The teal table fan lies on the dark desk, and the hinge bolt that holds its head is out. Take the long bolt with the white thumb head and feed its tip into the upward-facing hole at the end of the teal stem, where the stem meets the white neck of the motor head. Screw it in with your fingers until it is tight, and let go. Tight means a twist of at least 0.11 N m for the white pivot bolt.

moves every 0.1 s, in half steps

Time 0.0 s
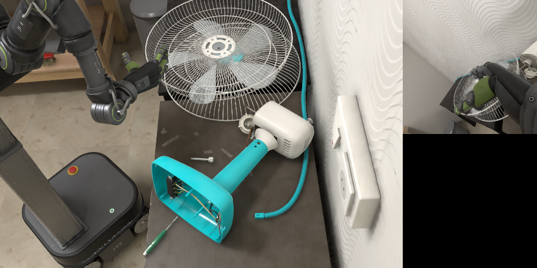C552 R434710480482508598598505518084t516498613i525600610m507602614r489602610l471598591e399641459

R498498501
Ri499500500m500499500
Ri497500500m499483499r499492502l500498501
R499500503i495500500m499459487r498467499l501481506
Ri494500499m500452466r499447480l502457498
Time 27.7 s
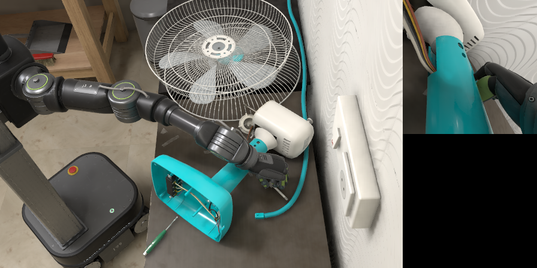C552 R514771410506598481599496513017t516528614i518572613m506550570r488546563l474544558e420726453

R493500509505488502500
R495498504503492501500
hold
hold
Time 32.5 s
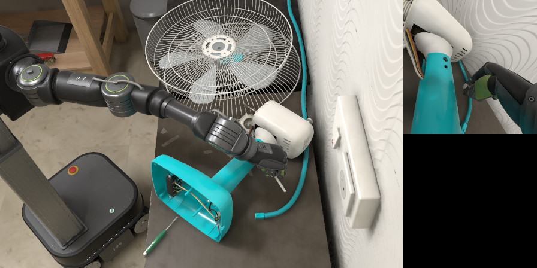C552 R513759411505598483598498518002t516539613i519564613m506550565r488546559l474545554e419716450

R496456502e500458496
R496462502e500466496
R496468502e500472496
R496470502e500472496
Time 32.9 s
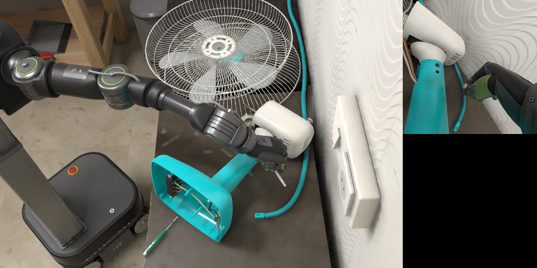C552 R513753411505598483598498518002t516539613i519564613m506550565r488546559l474545554e419709450

R496476502e500480496
R496484502e501488497
R496480502e501484497
R497476503e498470496
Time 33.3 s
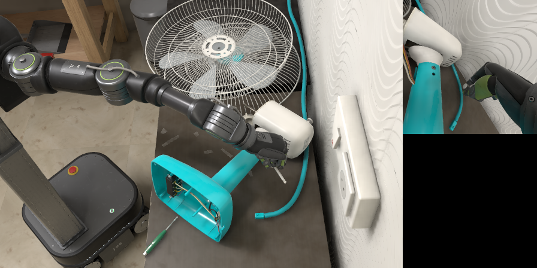C552 R513748411505598483598498518002t516539613i519564613m506550565r488546559l474545554e419705450

hold
R497492503e500498496
R498494501e500506496
R498482501e500492496
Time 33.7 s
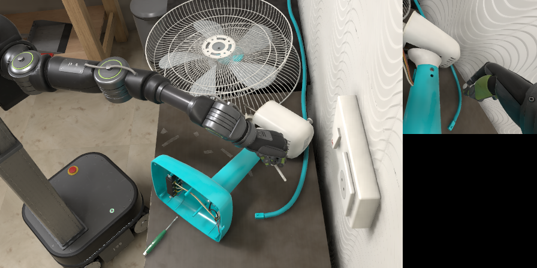C552 R513746411505598483598498518002t516539613i519564613m506550565r488546559l474545554e419702450

R496466502e500470496
R494464500e501462497
R496474502e498470496
R496490502
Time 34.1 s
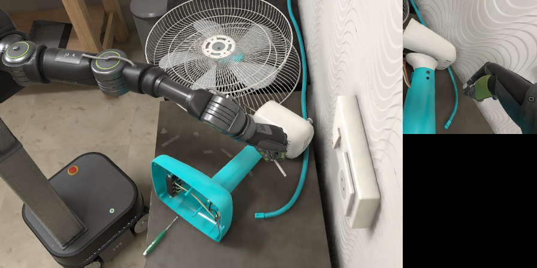C552 R513741411505598483598498518002t516539613i519564613m506550565r488546559l474545554e419696450

hold
hold
hold
hold
R495492504507508495500
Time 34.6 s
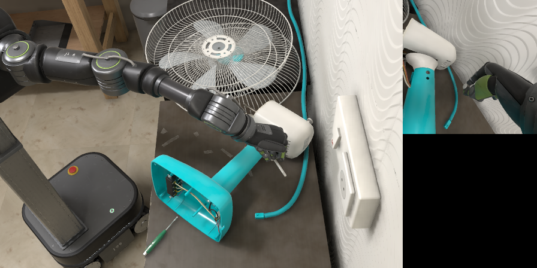C552 R513741411505598483598498518002t516539613i519564613m506550565r488546559l474545554e419696450

R495488509514516492500
R491482515522524486500
R489480515527532482500
R488482518529536481500
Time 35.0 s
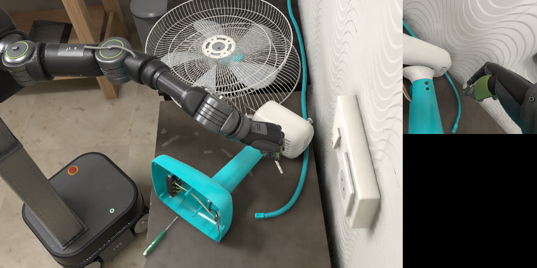C552 R512738413512599496599488502002t516539613i519564613m506550565r488546559l474545554e421694460

R488484518531536481500
R488486518531536481500
R489486515531536481500
R490486517531536481500
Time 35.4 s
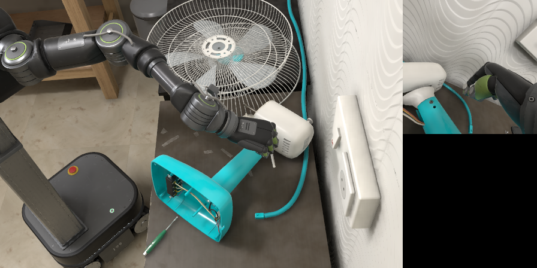C552 R510735417527596512593477472002t516539613i519564613m506550565r488546559l474545554e421690471

R488488518530534479500
R489492520530536479500e492484542
R489492520529536481500e491488541
R491494521531536481500e488488540
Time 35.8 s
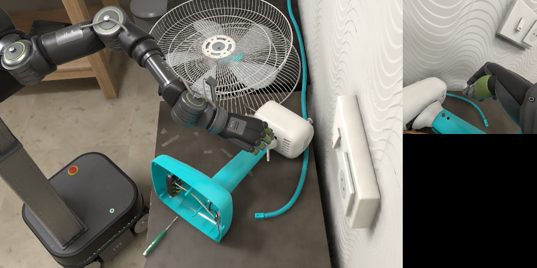C552 R509734421544587523579474445002t516539613i519564613m506550565r488546559l474545554e419686481

R490494522531534481500
R489494520531534481500
R489496520531534481500
R490498522531536481500
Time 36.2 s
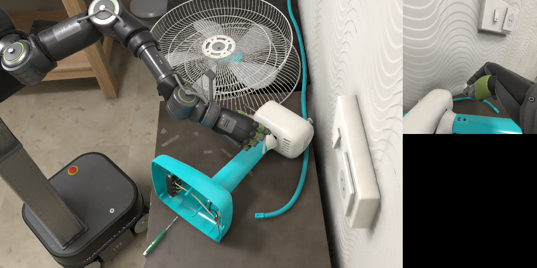C552 R508733425560575528562478425002t516539613i519564613m506550565r488546559l474545554e416683488

R490500522529536481500
R491500521529536481500
R491502521531536481500e484506535
R491506521530534479500e484510535
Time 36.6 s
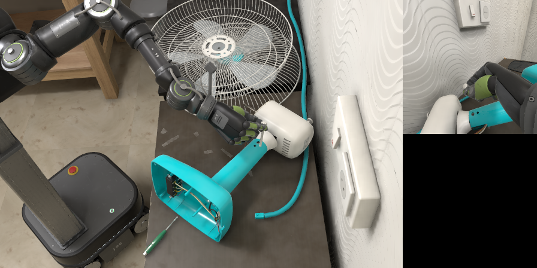C552 R507732429576560525538489408002t516539613i519564613m506550565r488546559l474545554e413681495

R489508520530534479500e486504528
R490512517531536481500e488504522
R492514516531536481500e488510522
R493516514525530483500e492518518
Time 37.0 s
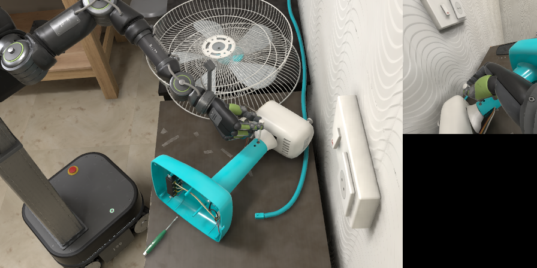C552 R505735432590542514511509401002t516539613i519564613m506550565r488546559l474545554e410683500

R493516509521524487500e494518516
R493514505513516490500e498518510
R496510502508510494500
R498506501505506496500
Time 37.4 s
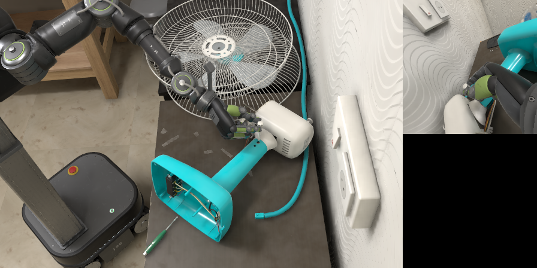C552 R504738433594534506499520402002t516539613i519564613m506550565r488546559l474545554e409686503

R498500501
R498496501500500500500
R498496501
hold
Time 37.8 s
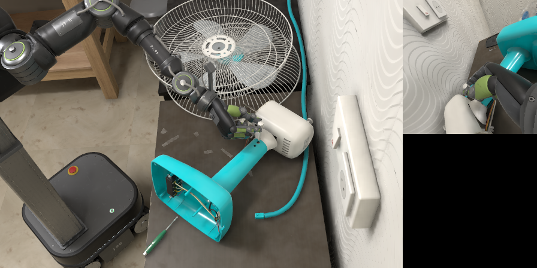C552 R504738433594534505498521402002t516539613i519564613m506550565r488546559l474545554e409686503

hold
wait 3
R497496499t500504498i501495499
hold
hold
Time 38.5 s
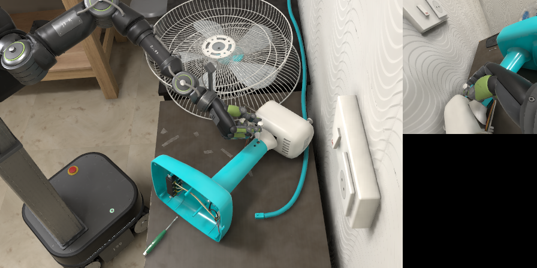C552 R504738433594534505498520402003t516538613i519564612m506550565r488546559l474545554e409686503

hold
hold
R499500498503502503500
R498504496507504506500
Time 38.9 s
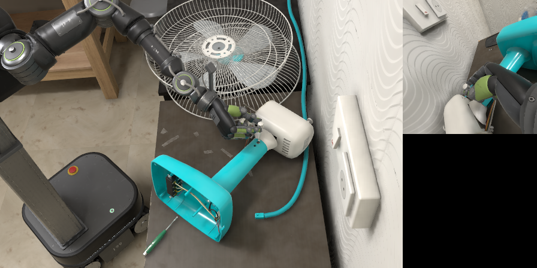C552 R505738433594535505497522402003t516538613i519564612m506550565r488546559l474545554e409686502

R497506497
R496506500
R498506501
R498504501
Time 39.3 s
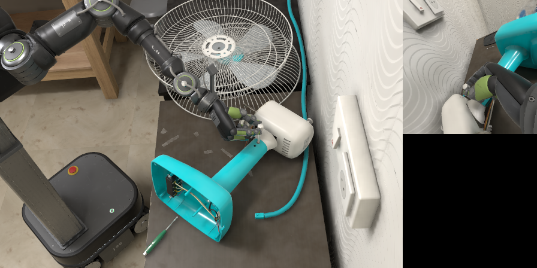C552 R504740433593536505496523403003t516538613i519564612m506550565r488546559l474545554e410685501

R498502501
hold
hold
R498498501
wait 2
R496498500
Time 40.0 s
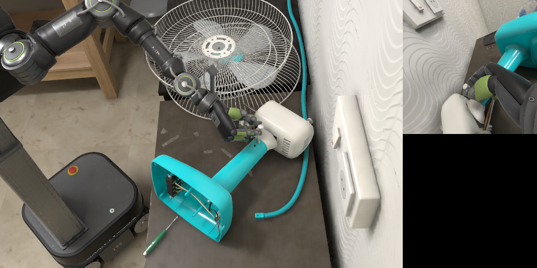C552 R504741433593536505496523403003t516538613i519564612m506550565r488546559l474545554e410685501

R496500500500498500500
hold
R498502501
R498502501
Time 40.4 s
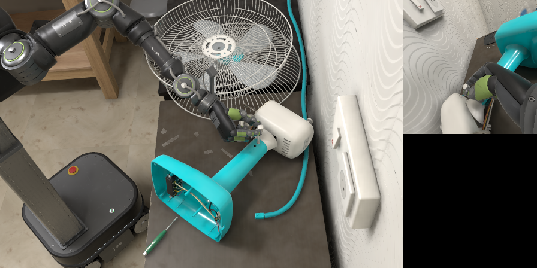C552 R504741433593536506497523403003t516538613i519564612m506550565r488546559l474545554e410685501

R496504500
R496504500
hold
R498504501t502505499i500497500
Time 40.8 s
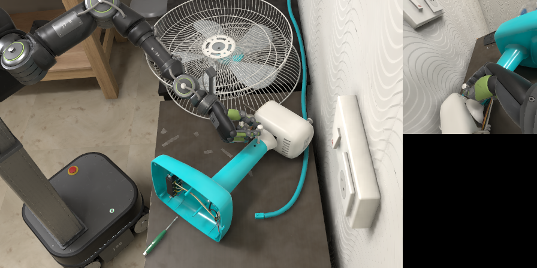C552 R504742433593536506497523403002t516538613i520563612m506550565r488546559l474545554e410686501

hold
hold
Rt500504499i500496499
R498496501t499498501i500502500m500500505r500500502l500500501
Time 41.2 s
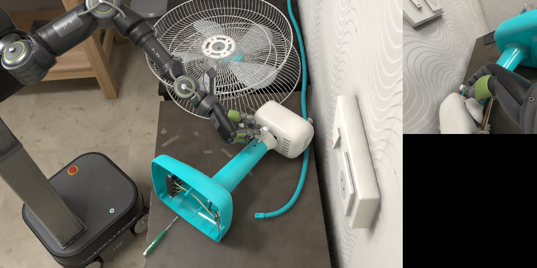C552 R504742433593536505497523403000t517543612i520558611m506550565r488546559l474545554e410686501

hold
Rl500500501
Rm500500502r500500504l500499503
Rt500501501i500502501r500500503
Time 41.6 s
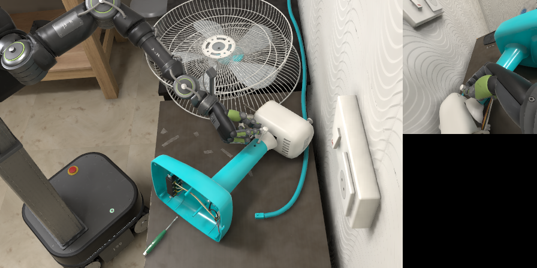C552 R504742433593536506497523403000t516540613i520558611m506550570r488546562l474544556e410686501

R496496502499500503500t500496500i499507501
R494496502499500507500t500491500i498512502l500500501
R494494500496498517500t500486500i498515502
R494494500495498524500i498511501
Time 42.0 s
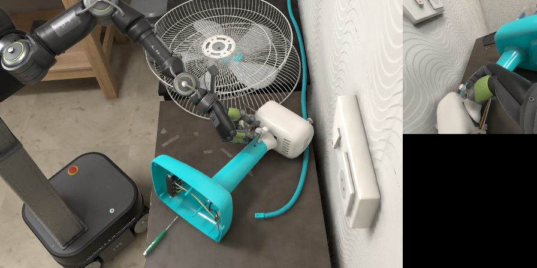C552 R503742433590543505496521402014t516531614i518571613m506550571r488546563l474544558e410683500

R496492500492496532500t500493500
R498492501492496538500
R500492500491496541500
R503492501492496542500
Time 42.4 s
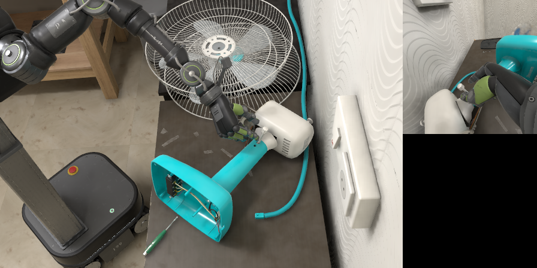C552 R503741433575566504493514401020t516526613i518575613m506550571r488546563l474544558e411673493

R507494501489496541500
R511494500489496541500
R513496499491496541500
R514496498492496538500
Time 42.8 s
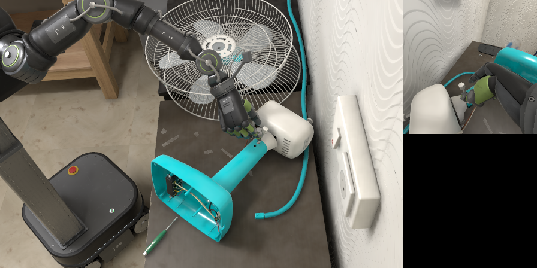C552 R505741433553585501494505400020t516526613i518575613m506550571r488546563l474544558e413671484

R517498499492496534500
R517500499493498531500
R514498498496498521500
R510498498
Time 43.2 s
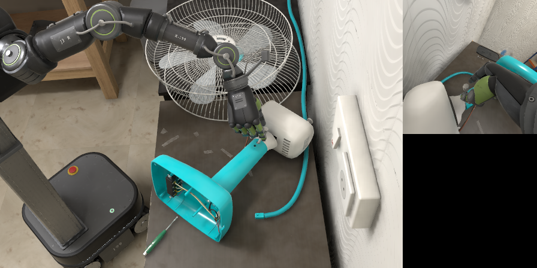C552 R508742432536593498495500400020t516526613i518575613m506550571r488546563l474544558e418677477

R504498498500500500500
R502500499
hold
hold
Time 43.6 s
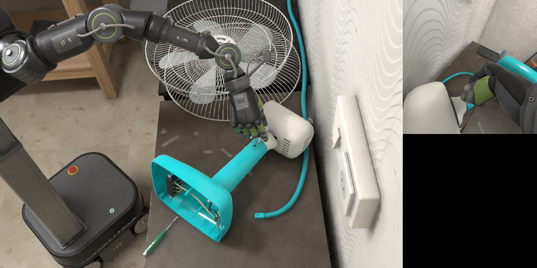C552 R509742432536593498495500400020t516526613i518575613m506550571r488546563l474544558e418679476

hold
hold
R497496503t500505500i501496500
Rt500510500i501491499
Rt500513500i502489499
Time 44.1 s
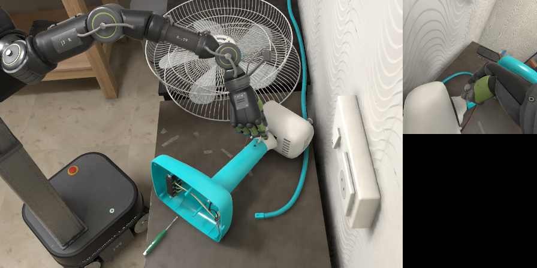C552 R509742432537593498495500400011t516532614i518568613m506550571r488546563l474544558e418679476

Rt500506500i500498500
Rt500505498i500497500m500500499r500500499l500500499
Rt501505498i501495499m500500497r500500498l500500498
R498496501i501494499
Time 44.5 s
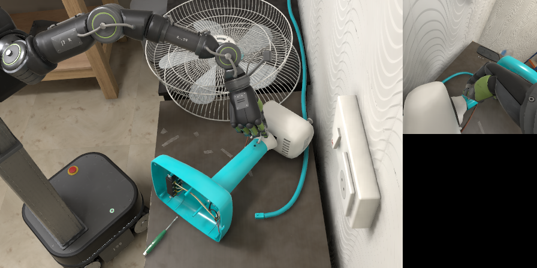C552 R509742432537593498495500400004t516538613i519565613m506550570r488546563l474544557e418679476

Rm500500497r500500498l501500498
Rt500505499m500500497r500500498l501500498
Rr500500498
Rm500500498r500500498
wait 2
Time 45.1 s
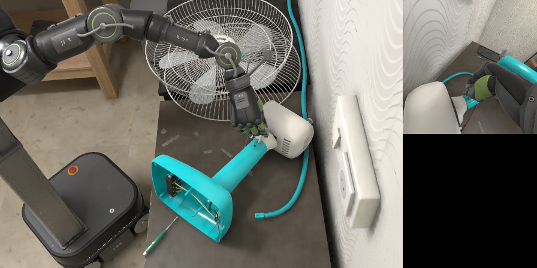C552 R509742432537593498495500400003t516538613i519565613m506550565r488546559l475544554e418679476

Rt501504498m500500499r500501498l500501499
hold
hold
hold
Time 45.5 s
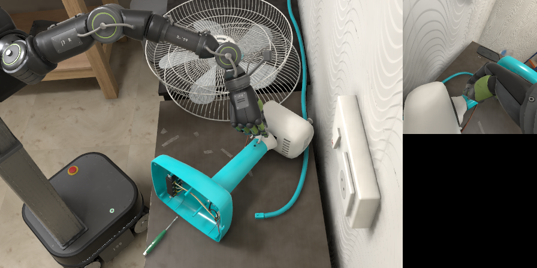C552 R509742432537593498495500400003t516538612i519565613m506550564r488547557l475545553e418679476

hold
R494498500
R492498501498500501500
R490496502
R488496503
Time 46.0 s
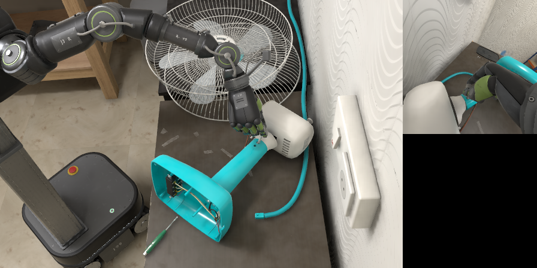C552 R508742432536593497495499400003t516538612i519565613m506550564r488547557l475545553e418678477

R487496501
R487498501
R489500500
hold
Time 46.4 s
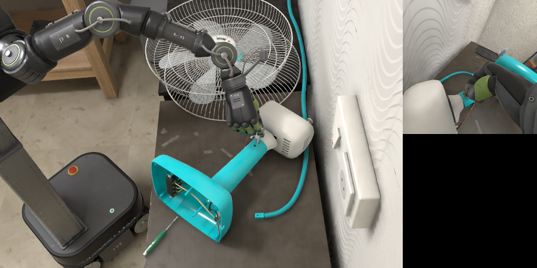C552 R506742432536593497495499400003t516538612i519565613m506550564r488547557l475545553e417676478

R496504500
R496506502
R496508500
R496506500
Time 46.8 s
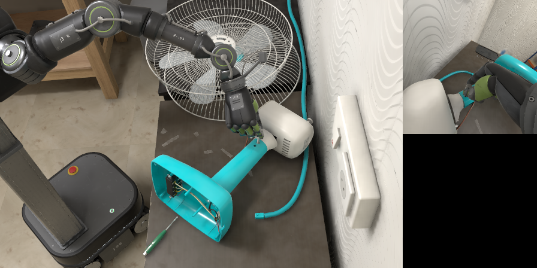C552 R506743432536593497495499400003t516538612i519565613m506550564r488547557l475545553e417677478

hold
hold
hold
R498502501t502504499l499500500
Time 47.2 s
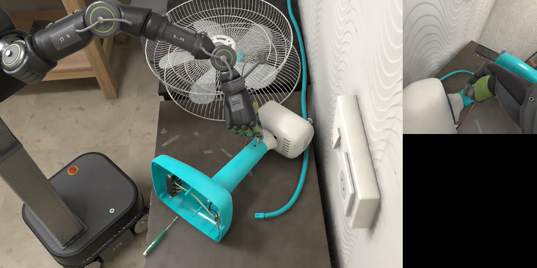C552 R506744432536593497495499400003t516538612i519565613m506550564r488547557l475545553e417677479

R496508502
R496514500
R496514500
R496516500
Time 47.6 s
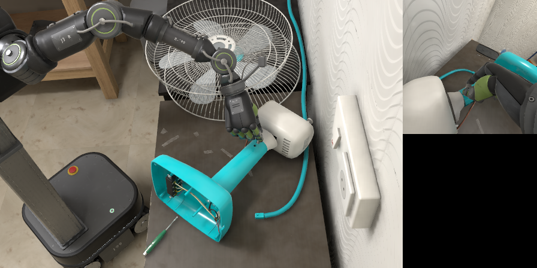C552 R506746432536593497495499400004t517538613i519565613m506550564r488547557l474545553e418678479

R496516500
R496516500
R496514500
R496510500
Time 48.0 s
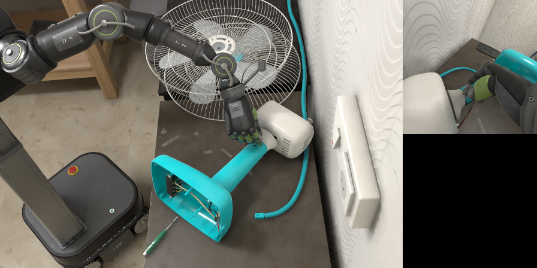C552 R505750432536593497495499400004t517538613i519565613m506550564r488547557l474545553e418680479

R496508500
R497506499
R497502499
hold
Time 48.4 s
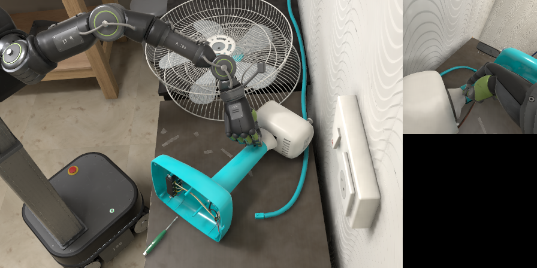C552 R505752432536593497495499400004t517537613i519564613m506550564r488547557l474545553e418681479

hold
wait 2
R497498499500502500500t500504499i500498500
R497498499499498503500t500501500i500499500
R500496496501464519500t500499500i500501500
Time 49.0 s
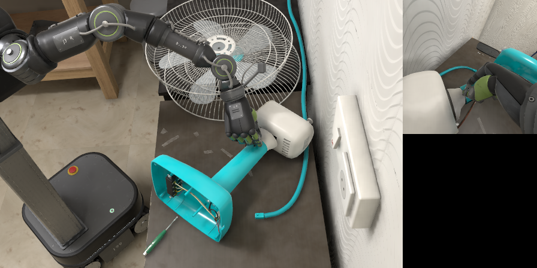C552 R505752432535594497497498400005t517536613i519564613m506550564r488547557l474545553e418681479

R501492491502426536500t500499500
R501492493498404542500t500498499i500503500
R503492497492402538500t500499499e492468412
R504494500488402533500t500499499i499506500e491484415
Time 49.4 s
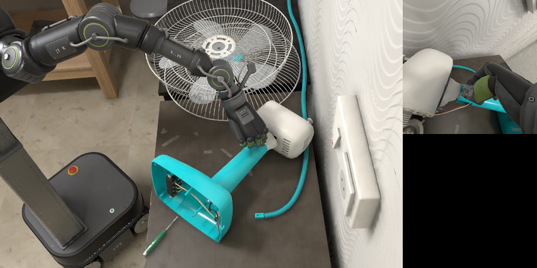C552 R505751431504600507558504418008t517533613i519563612m506550564r488547557l474545553e417673465

R506494504484400530500i499505501
R504496505480400524500
R500496506477400518500
R499498507475398513500
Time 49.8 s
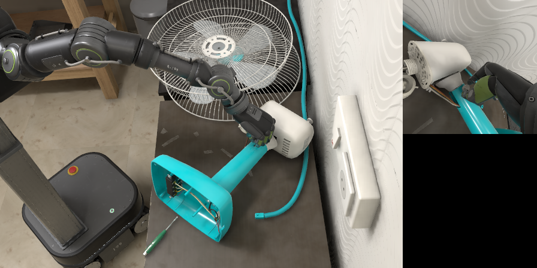C552 R506750432488599489596508474011t517532613i519568613m506550564r488547557l474545553e415672451

R496498506474396506500t500499500i500501500m500500501r500500501l500500501
R495500504476398499500i500502500m500499503r500500502
R493500505478400494500t499498501r500501503l500500501
R493500503481410491500m500499503r500499504l500499503
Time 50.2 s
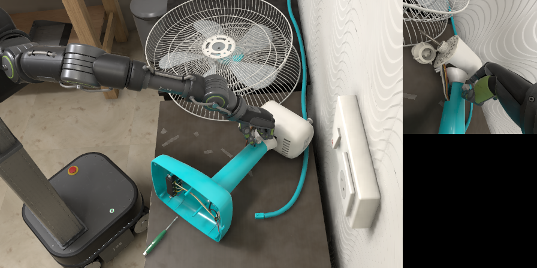C552 R506750432502596471594509534012t517531613i519569613m506549567r488548559l474545554e410676436

R491502504485418489500m500500503r500499504l500499503
R493502503488424488500m500500502l500499503
R492502501491426484500m500500502
R493500499494428481500i500501500m500501501r500500501
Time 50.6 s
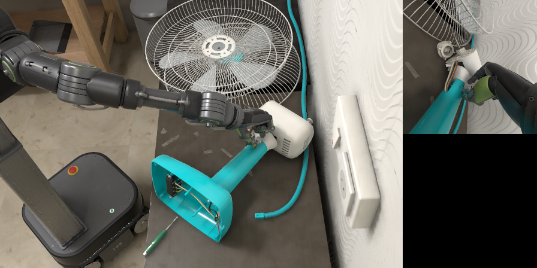C552 R505751432527592471563506577013t516530613i519570613m506549569r488547563l474543558e407681429

R495498498497438482500m500501501
R495498498497458488500m500501501e508524499
R496500500498480494500
hold
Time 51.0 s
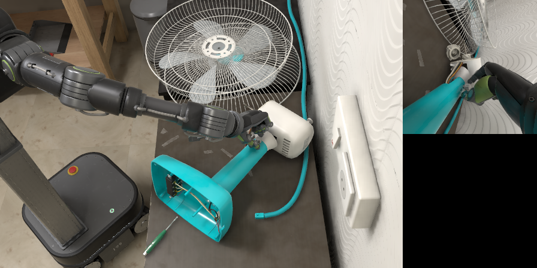C552 R505751432543588480537503593014t516530613i519571613m506550570r488547564l474543558e407685428

hold
R496496502500500500500
hold
R498498501
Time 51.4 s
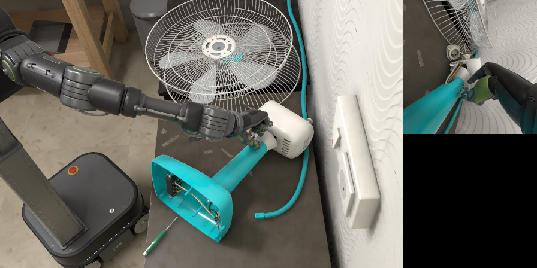C552 R505751432543588480536503593014t516530613i519571613m506550571r488547564l474543558e407685428

hold
hold
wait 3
R497498503
hold
